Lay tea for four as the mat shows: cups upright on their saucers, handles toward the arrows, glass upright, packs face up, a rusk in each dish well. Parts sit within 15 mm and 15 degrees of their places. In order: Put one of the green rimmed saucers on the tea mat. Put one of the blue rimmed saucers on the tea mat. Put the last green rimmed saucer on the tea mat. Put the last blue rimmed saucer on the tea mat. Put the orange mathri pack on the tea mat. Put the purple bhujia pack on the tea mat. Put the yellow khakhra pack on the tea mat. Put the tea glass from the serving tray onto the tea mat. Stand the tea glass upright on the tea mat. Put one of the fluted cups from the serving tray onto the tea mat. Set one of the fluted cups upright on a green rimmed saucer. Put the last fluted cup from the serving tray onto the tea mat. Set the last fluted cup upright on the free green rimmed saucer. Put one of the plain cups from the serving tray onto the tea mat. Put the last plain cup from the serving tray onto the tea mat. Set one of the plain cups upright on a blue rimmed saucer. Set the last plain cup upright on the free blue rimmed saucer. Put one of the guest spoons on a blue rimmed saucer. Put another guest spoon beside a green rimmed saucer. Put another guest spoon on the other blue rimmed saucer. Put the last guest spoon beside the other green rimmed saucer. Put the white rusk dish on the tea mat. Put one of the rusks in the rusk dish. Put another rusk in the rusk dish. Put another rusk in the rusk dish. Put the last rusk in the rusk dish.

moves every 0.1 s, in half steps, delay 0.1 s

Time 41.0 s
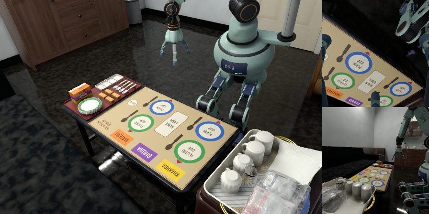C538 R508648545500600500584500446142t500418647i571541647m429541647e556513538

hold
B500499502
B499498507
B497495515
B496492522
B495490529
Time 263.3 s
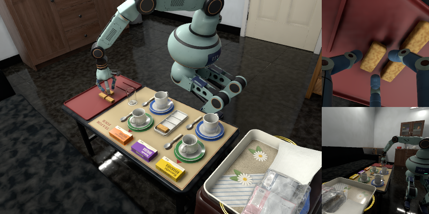C538 R407698548500600500431500427048t500468647i528516646m472516647e473580559

hold
hold
hold
Rt500512500i490494500m510494500
hold
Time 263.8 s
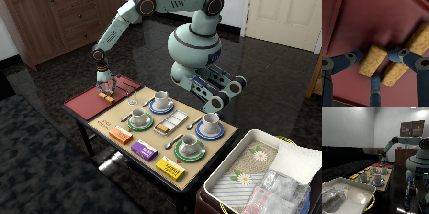C538 R407699548500600500432500427044t500470647i526515646m474515647e473581559

Rt500513500i490494500m511494500
Rt500500499i502500500m511493500
Rt500506497i496496497m504496497
Rt500509496i493494496m504494496
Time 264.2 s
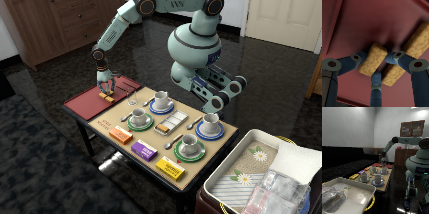C538 R407699548500600500432500427032t500474648i521513647m482512648e473581559

Rm501496496
Rt500509497i495495498
Rm503494498
hold
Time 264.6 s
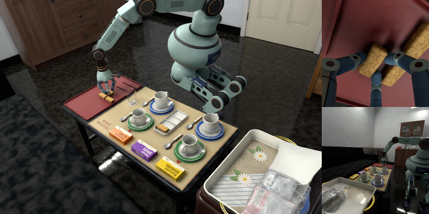C538 R407699548500600500432500427031t500475647i519513646m481513646e473581559

hold
R500474500i497494498m503494498
R502446498
R512418490
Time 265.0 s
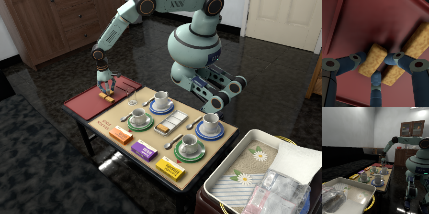C538 R407695548500600500432500427031t500475647i519513646m481512646e474576559

R528406476
R550416454
R573436433i498493498m502494498
R587460421500498500500
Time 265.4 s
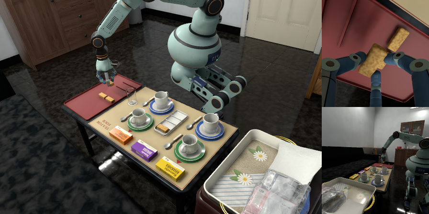C538 R415677540500600500432500427031t500475647i519513646m481512646e484557553

R592476416
R592486416
R594490415500498498500
R594496415m501494499
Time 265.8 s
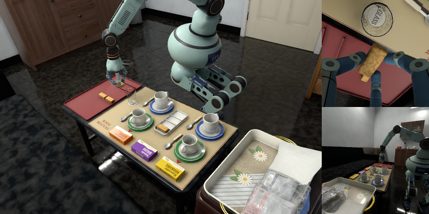C538 R438671520499600500433500426031t500475648i519512646m481512646e498548541

R594502413
R594508413
R594514413500498498500
R592522417
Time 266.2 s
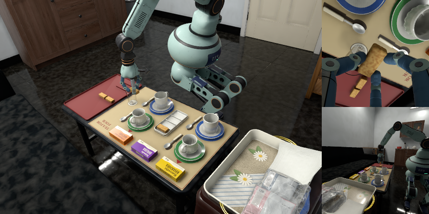C538 R456672503499600500433500426031t500475648i519512646m481512646e512547530

R590526418
R590530418
R590534416498498498500
R590538416
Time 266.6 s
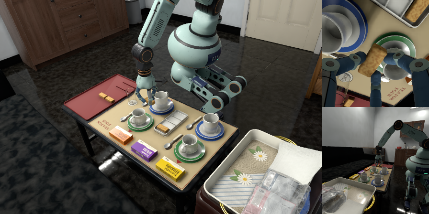C538 R476679485500600501434500425031t500475648i519512646m481512646e523552520

R585542423
R561554446
R535568469
R515560485
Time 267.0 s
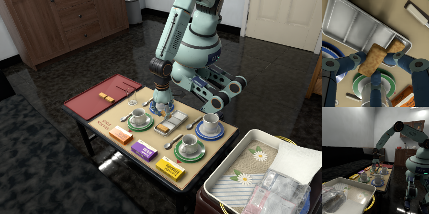C538 R493692470500600501434500425031t500475648i519512646m481512646e530562512

R503540495500498500500
R500520500
hold
hold
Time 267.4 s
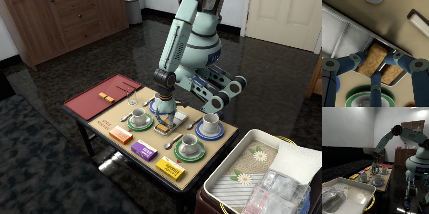C538 R493697469500600501435501424031t500475648i519512646m481512646e530567510

R498498500
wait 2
Rt500505498i499497499m500497499
Rt500499500i499500500m501500500
Rt500498500i502501500m498501500
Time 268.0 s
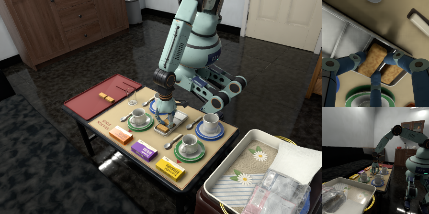C538 R493697469500600501435500424032t500474648i519512646m481512646e529567510

Rt500496500i504502500m496502500
hold
hold
Rt500500499i501500500
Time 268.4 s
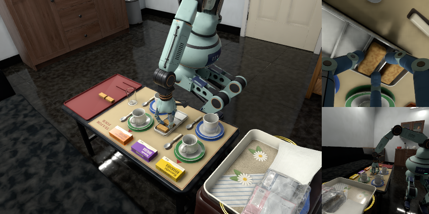C538 R493697469500600501435500424040t500470648i523514646m477514646e529567510

R500496500t500501499m499500500
R500474500t500502499i501500500m499500500
R495450505
R477428519500502500500
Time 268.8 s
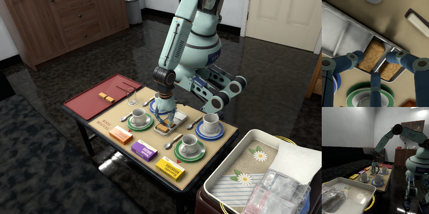C538 R493691470500600500435500424040t500471647i524514646m476514646e530562512

R453418533
R428432550
R411454566
R400466572
